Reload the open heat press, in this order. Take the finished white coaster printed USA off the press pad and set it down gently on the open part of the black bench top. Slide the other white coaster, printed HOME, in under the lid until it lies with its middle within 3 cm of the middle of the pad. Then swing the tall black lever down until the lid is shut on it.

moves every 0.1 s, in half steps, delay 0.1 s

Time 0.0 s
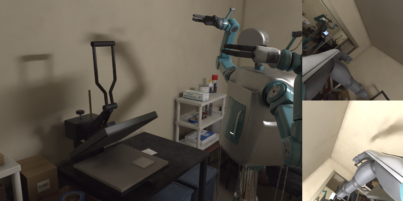C514 R572480639449487415414498552096t515488623i521606624m504606625e620549704 L571512480428488569569503572096t515512623i521394624m504394625e616587440

hold
R497508495506498502500t500506501i500494501m500494500
R489522488515492507500t500511501i500489501m500488500
R480540481526488513500t500511501i500488501m500488500
R470554473537484518500t500512500i500488500m500488500
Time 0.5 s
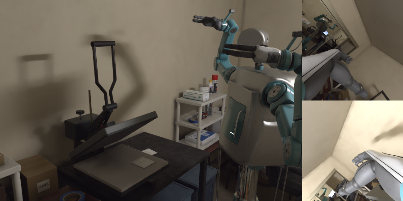C514 R571483637453491412413491548087t515496624i521597626m504598625e617551704 L571512480428488569569503572096t515512623i521394624m504394625e615587440

R464566465545480521500t500512500i500489500m500488500
R462572461551478523500t500512500i500489500m500488500
R463576457554476526500t500513500i500489500m500488500
R464578455555476524500t500511500i500489500m500488500
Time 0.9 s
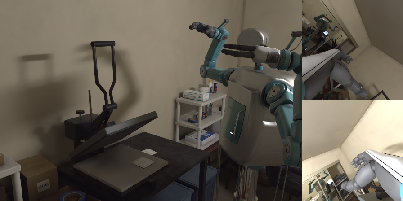C514 R564499629465516408411464527059t515510624i521583626m504584625e596563702 L570512480428488569569503572096t515512623i521394624m504394625e616587440

R464578455555476524500t500510500i500488500m500488500
R464578455554476526500t500509500i500489500m500488500
R464578455554476526500t500509500i500494500m500495500
R464578455555476527500t500499500m500499500
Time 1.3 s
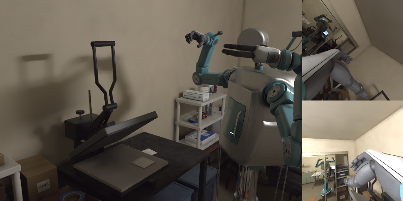C514 R557517620476546415418443492033t515522625i521569626m504569625e583573696 L571512480428488569569503572096t515512623i521394624m504394625e616587440

R465580454555476527500t501508498i500492498m500496499
R465580454555476524500t500502500i500498500m500498500
R465580454555476524500t500506499i500496499m500498499
R465580454554478526500t501513497i500492498m500496499e462500474
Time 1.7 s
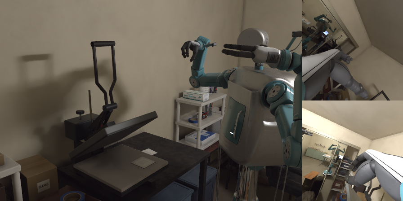C514 R549535611478573436434441454023t516527624i521565625m504567625e578576692 L571512480428488569569503572096t515512623i521394624m504394625e616587440

R465582454549480525500t500501500i500499500m500499500
R466586457548482524500t500497501i500504501m500501501
R466590459545486521500t499493502
R468592463540490520500
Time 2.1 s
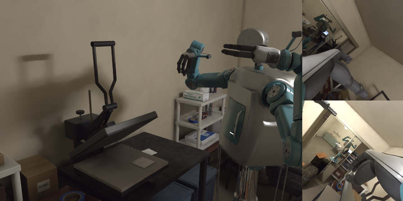C514 R541554602472588463452453426020t516529624i521564625m504566625e570577686 L570512480428488569569503572096t515512623i521394624m504394625e616587440

R468596466539494519500
R467598468536498516500
R466600469533500514500
R465604474530504514500
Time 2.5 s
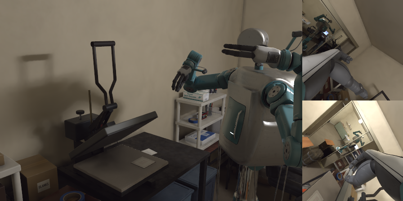C514 R534575596461591487460470413024t515527624i521566625m504567625e566581681 L571512480428488569569503572096t515512623i521394624m504394625e616587440

R465608477527508511500
R465610479522512511500
R464612481520514511500
R463614482517518511500
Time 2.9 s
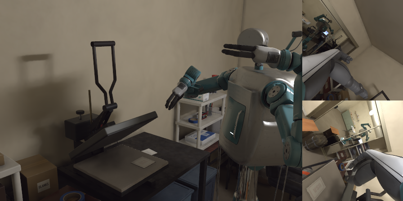C514 R526598592454588507457484411024t515527624i521566625m504567625e564590674 L571512480428488569569503572096t515512623i521394624m504394625e616587440

R463618485514520509500
R460620488511522509500
R460620488510524510500
R462620490510524510500
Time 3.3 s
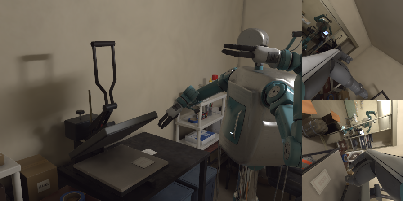C514 R517623589450584523445490417024t515527624i521566625m504567625e567603667 L570512480428488569569503572096t515512623i521394624m504394625e616587440

R461618491508524509500
R458616494508522509500
R456602503506518508500
R454582512505514507500
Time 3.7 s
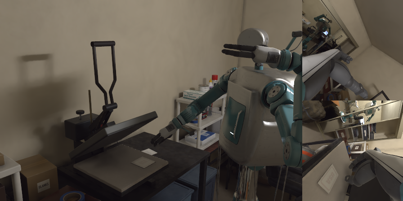C514 R509648588450578537433492426024t515527624i521566625m504567625e572615658 L571512480428488569569503572096t515512623i521394624m504394625e616587440

R454564522503512503500e500506484
R453550526502508501500
R451540532500506503500
R448534538
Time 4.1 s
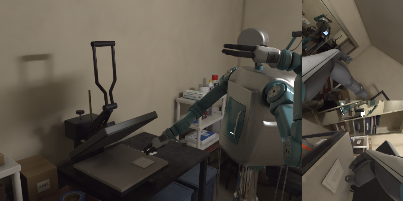C514 R499661592451576543428492431024t515527624i521566625m504567625e572617654 L571512480428488569569503572096t515512623i521394624m504394625e615587440

R445528543
R442524546
R444524547
R448522545
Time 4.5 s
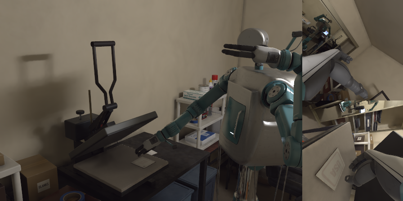C514 R487667602451575544427492432024t515527624i521566625m504567625e571616654 L571512480428488569569503572096t515512623i521394624m504394625e615587440

R454518537
R464514528
R479510516
R491504508
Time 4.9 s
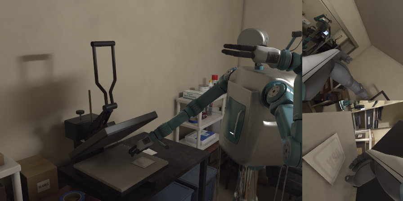C514 R479671609451575543427491432024t515527624i521566625m504567625e569614654 L570512480428488569569503572096t515512623i521394624m504394625e615587440

hold
hold
hold
R500504500
R500508500
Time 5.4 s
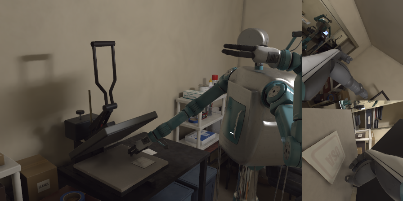C514 R478671609451575543427491432024t515527624i521566625m504567625e568614654 L571512480428488569569503572096t515512623i521394624m504394625e615587440

R501510498
R501512498
R500512500
R500512500
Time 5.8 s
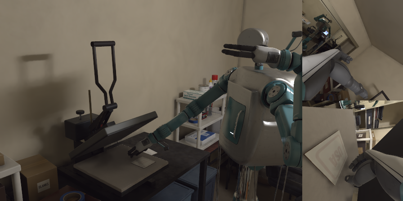C514 R478673609451575543427491432024t515527624i521566625m504567625e569614653 L571512480428488569569503572096t515512623i521394624m504394625e615587440

R500510500
R500510500
R500512500
R500512500
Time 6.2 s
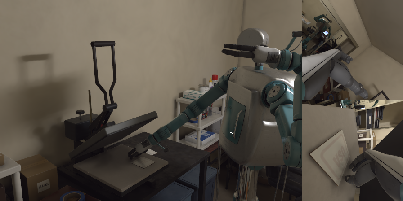C514 R478676609451575543427491432024t515527624i521566625m504567625e569615652 L571512480428488569569503572096t515512623i521394624m504394625e615587440

R500500500
hold
Ri501501500
Ri500501500
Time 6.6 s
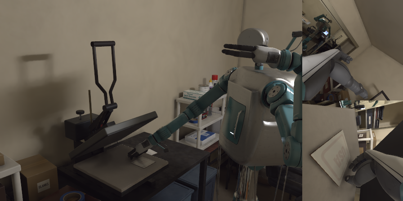C514 R478676609450575543427491432024t515527624i521566625m504567625e569615652 L570512480428488569569503572096t515512623i521394624m504394625e615587440

R502500501
hold
R503500500
R516502490
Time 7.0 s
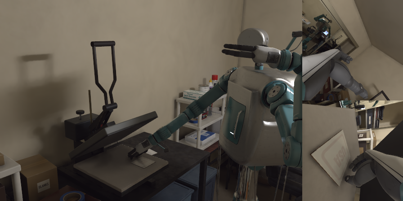C514 R478676609451575543427491432025t515527624i521567625m504567625e569615652 L571512480428488569569503572096t515512623i521394624m504394625e615587440

R532504480501498498500
R549504468
R558504457
R560504451i501499500
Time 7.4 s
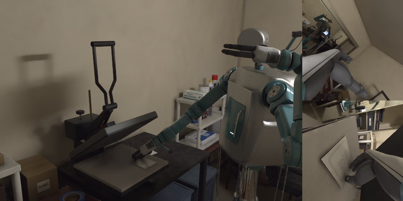C514 R486676604450575543428492431025t515527624i521567625m504567625e572617652 L571512480428488569569503572096t515512623i521394624m504394625e615587440

R557504456
R547504464
R536502472
R520494482510496498500
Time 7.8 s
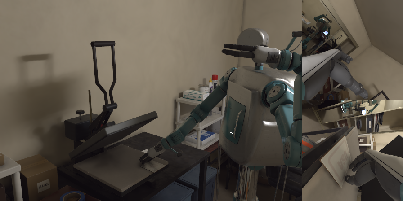C514 R496676596450575543428492431025t515527624i521567625m504567625e576621651 L571512480428488569569503572096t515512623i521394624m504394625e615587440

R506482492519490495500
R504472493529484493500
R509470489538480492500e465476492
R523478478546478488500
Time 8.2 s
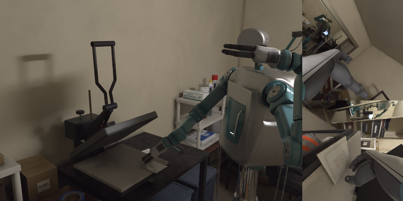C514 R498671594449569551434506425024t515527624i522566625m504567625e574620650 L570512480428488569569503572096t515512623i521394624m504394625e615587440

R535486469551474488500
R542490464554472487500
R543492466554472487500
R543492466554472487500
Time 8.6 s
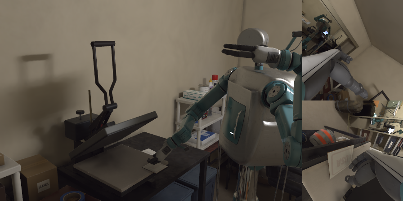C514 R506668588443552564451541423024t515527624i522566625m504567625e568617644 L571512480428488569569503572096t515512623i521394624m504394625e616587440

R542494467553474489500
R540502470554474487500
R536508472554472487500
R534512474553472486500
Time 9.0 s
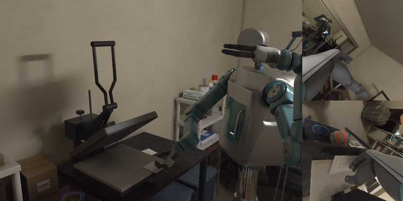C514 R514666582433531568471573438024t515527624i522566625m504567625e565616632 L571512480428488569569503572096t515512623i521394624m504394625e615587440

R532514477551474488500
R530516478551474488500
R529518480549474488500
R524526486544478490500
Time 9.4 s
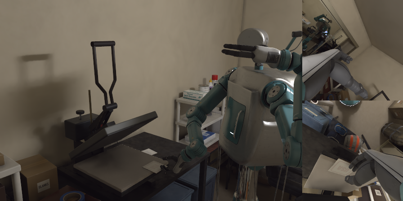C514 R520669576422512561489594467024t515527624i522566625m504567625e565616620 L570512480428488569569503572096t515512623i521394624m504394625e616587440

R516534493539480490500e526512462
R508540496533482491500e534520468
R500544503529484493500e534522474
R486532514519490495500e522516492
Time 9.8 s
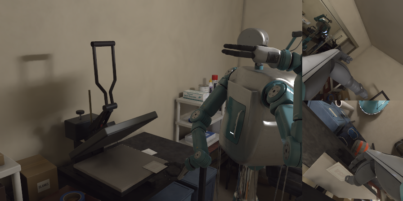C514 R523676574414502551498600494024t515527624i522566625m504567625e571618612 L571512480428488569569503572096t515512623i521394624m504394625e615587440

R473514524510494498500e508510512
R467506528
R470502524
R480500515
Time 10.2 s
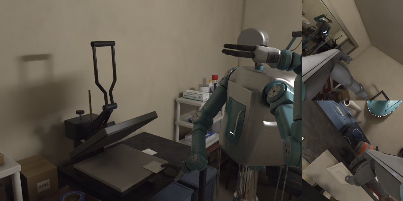C514 R517679579412499548500600501024t515527624i522566625m504567625e573621612 L571512480428488569569503572096t515512623i521394624m504394625e615587440

hold
R500500500
hold
Rt500502500i500498500m500497500
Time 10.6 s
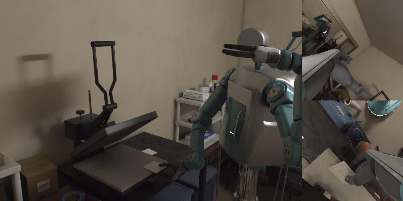C514 R516679580412500548500600501024t515527624i522566625m504567625e572620613 L571512480428488569569503572096t515512623i521394624m504394625e615587440

Rt500505500i500496500m500495500
Ri500496500m500494500
Rt500505500i500495500m500494500
Rt500504500i500495500m500494500
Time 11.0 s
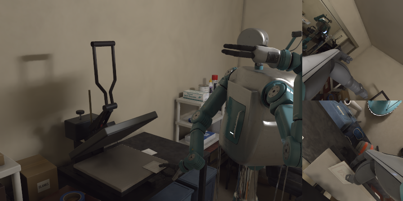C514 R516679580412500548500600500016t515531624i522563625m504562626e572620613 L570512480428488569569503572096t515512623i521394624m504394625e615587440

Rt500504500i500495500m500494500
Rt500504500i500495500m500494500
Rt500505500i500495500m500494500
Rt500505500i500495500m500495500
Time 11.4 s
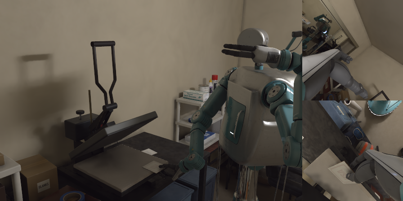C514 R516679580412500548500600500005t515536624i522557625m504555626e572620613 L570512480428488569569503572096t515512623i521394624m504394625e615587440

Rt500505500i499495500m500498499
Rt500502499i499499499m500498498
Rt501506497i499497498m500497498
Rt501508497i500496498m500496498
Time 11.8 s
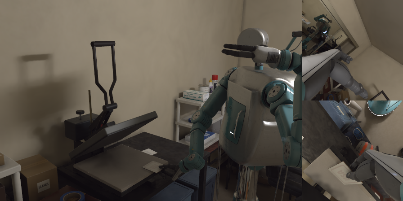C514 R516679580412500548500600501001t515538625i521554625m504553626e572620613 L571512480428488569569503572096t515512623i521394624m504394625e615587440

hold
hold
R497478503
R496456507
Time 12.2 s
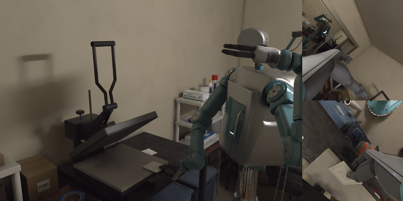C514 R516679580412500548500600501000t515538624i521553625m504553625e572620613 L571512480428488569569503572096t515512623i521394624m504394625e615587440

R502452523500502500500
R510458542
R524470571500506500500
R537480594500508500500
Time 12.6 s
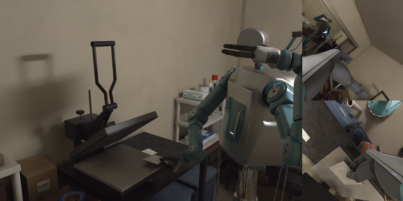C514 R517669587413500548500600500000t515538624i521553625m504552625e568619623 L570512480428488569569503572096t515512623i521394624m504394625e615587440

R544486608502508501500
R546486612502508501500
R546486612502508501500
R545490609502508501500
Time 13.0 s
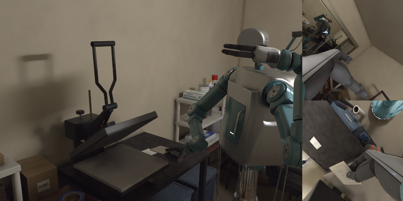C514 R527666610415500553501600500000t515538624i521553625m504552625e570619645 L571512480428488569569503572096t515512623i521394624m504394625e615587440

R546500605502508501500
R550514600500506500500
R554532593500506500500
R557550585
